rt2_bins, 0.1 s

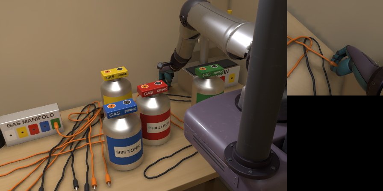R 766 -102 812, 1 -2 -100, 99 13 1, 10, tips 15 32 124, 24 57 125, 5 56 125, -10 40 58, -21 40 53. Base. Camera -318 445 1464, 81 -32 -50, -39 -92 -5

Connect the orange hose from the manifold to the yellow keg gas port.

0 125 127 149 128 128 128 253 127 125 130 129 130 129 128 130 129 128 128 128 128 128 128 128 128 128
